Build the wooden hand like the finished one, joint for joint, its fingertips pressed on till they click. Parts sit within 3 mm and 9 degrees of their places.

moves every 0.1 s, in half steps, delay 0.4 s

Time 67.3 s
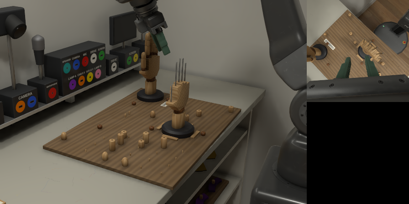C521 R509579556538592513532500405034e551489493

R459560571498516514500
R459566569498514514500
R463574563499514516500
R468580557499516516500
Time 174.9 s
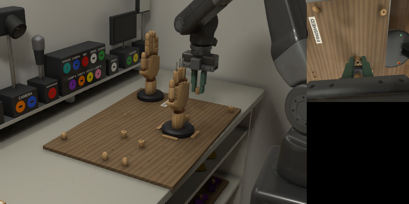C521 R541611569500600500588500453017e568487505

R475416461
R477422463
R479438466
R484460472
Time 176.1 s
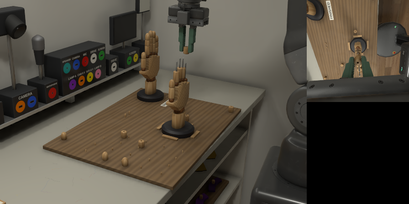C521 R529577551500600500588500453017e578478484

R503500500
hold
R502500499
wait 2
R499512498
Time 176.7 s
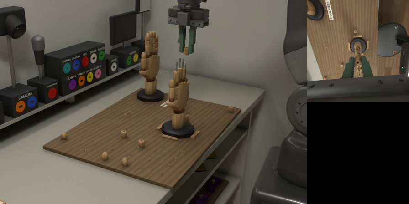C521 R529577551500600500588500453017e578478484

R499526498
R499528498
R502524499
R502528499
R502534499
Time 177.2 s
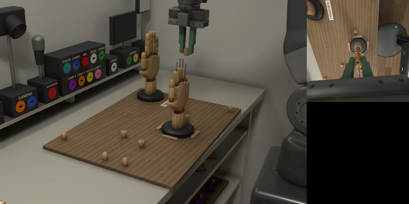C521 R529579551500600500588500453017e577478485

R500542497
R500550497
R502540499
R502526499
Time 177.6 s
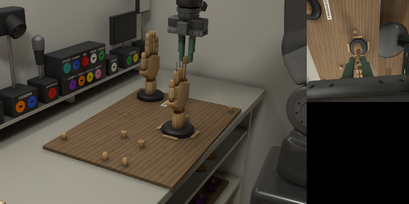C521 R529586551500600500588500453017e575479487

hold
R500502497
hold
hold
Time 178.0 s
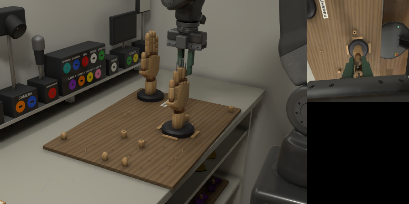C521 R529595551500600500588500453017e571481490

R502500499500500500517
hold
hold
hold
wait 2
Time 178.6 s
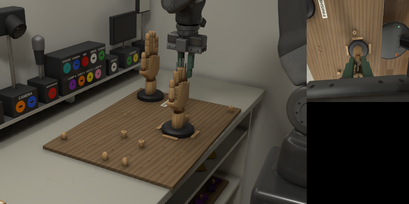C521 R529596551500600500588500453017e571481490

R500488500
R500470500
R504460505
R508462514497500502500
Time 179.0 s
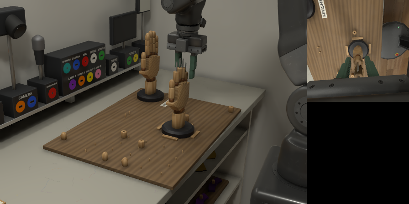C521 R529596551500600500588500453034e571481490

R512486529494500505500
R517520542492500503500
R516556543491500504500
R512584536489500506500
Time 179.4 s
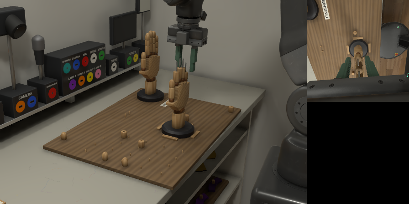C521 R529589552499600499588500453034e574480489

R508598524489500506500
R505602514494500505500
R505600506497500502500
R504594502
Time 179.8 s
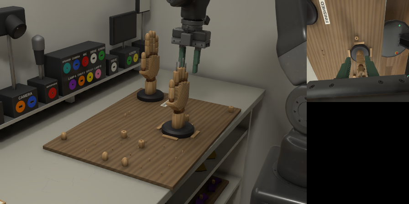C521 R532600562496600491588500453034e569485501

R501578502
R502552499
R500528497
R500510497
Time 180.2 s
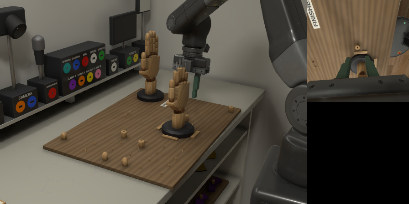C521 R533623564494599487588500453034e560495515

hold
hold
hold
hold
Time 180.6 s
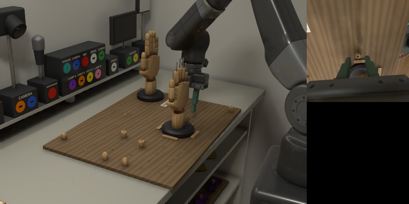C521 R533631564494599488588500453034e557499519

R500514497
R500530497
R502534499
R502526499
R502514496
hold
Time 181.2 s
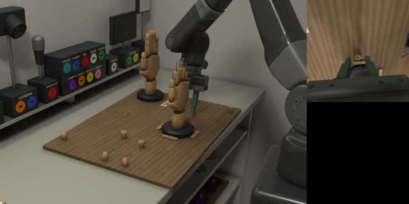C521 R533635564494599488588500453034e556501521

R502498499
hold
hold
R500498497
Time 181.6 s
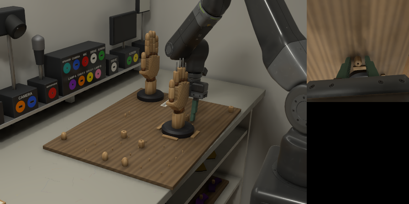C521 R533638564494599488588500453034e554503523

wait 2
R500496497
hold
R500498497
hold
R500498497500500500466
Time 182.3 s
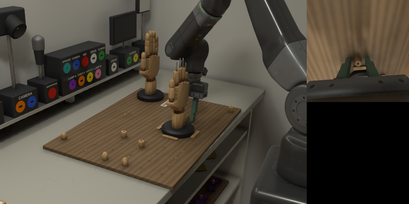C521 R533638564494599488588500453034e554503523

hold
hold
hold
hold
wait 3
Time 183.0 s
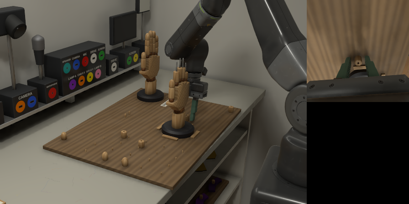C521 R533638564494599488588500453026e554503522

R503490498
R503474498
R500450497
R499428496
R501410494
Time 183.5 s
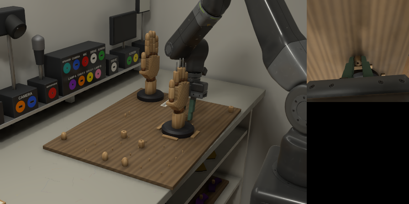C521 R533637564494599488588500453017e555502522

R500402493
R498400491
R497398490
R496398488
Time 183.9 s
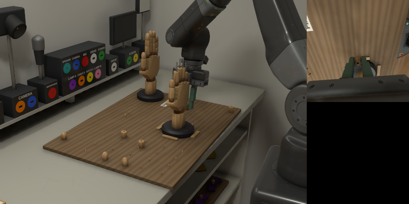C521 R533623564494599488588500453017e561494514

R495400484
R493400480
R491402474
R486406465
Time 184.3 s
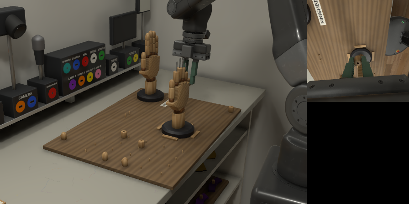C521 R532600562494599488588500453017e569486502

R482412456
R478428441
R471452429
R470480427
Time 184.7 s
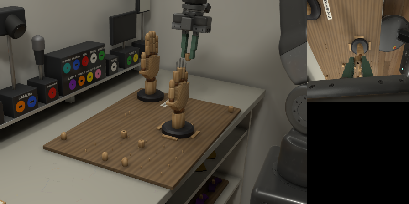C521 R530578557494599488588500453017e576480491

R473506435
R479522453
R489528476
R497522492
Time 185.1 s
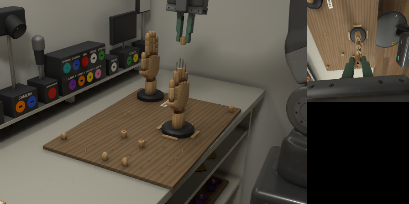C521 R524567542494599488588500453017e581477481

R502510499
hold
hold
hold
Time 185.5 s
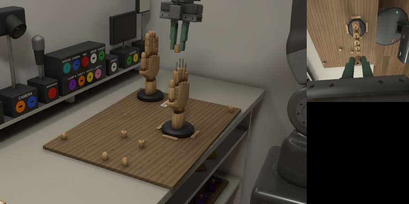C521 R521573536494599488588500453017e581477479

hold
hold
R500500500
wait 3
R502512499
